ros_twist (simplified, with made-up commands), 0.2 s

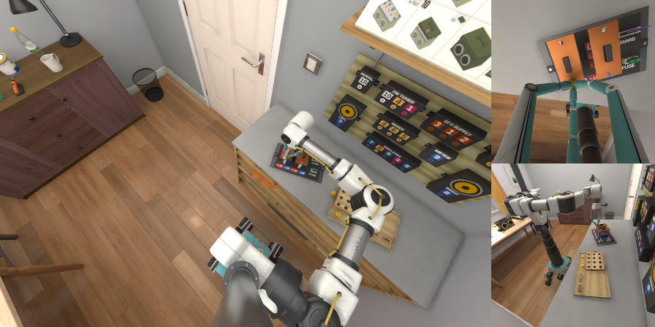R 544 152 107, 0 0 -100, -44 -90 0, 8, tips 0 -11 199, 9 5 199, -9 6 199. Base. Camera 50 35 1045, 31 26 -92, 63 -77 0

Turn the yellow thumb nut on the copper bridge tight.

twist: {linear: {x: -0.001, y: 0.002, z: -0.010}, angular: {x: 0.03, y: -0.03, z: -1.49}}
gripper: {position: 0.008}
thumb: {thumb_x: 0.000, thumb_y: 0.000, thumb_z: 0.000}
index: {index_x: 0.000, index_y: 0.000, index_z: 0.000}
middle: {middle_x: 0.000, middle_y: 0.000, middle_z: 0.000}
cmd_vel: {linear: {x: 0.000, y: 0.000}, angular: {z: 0.00}}
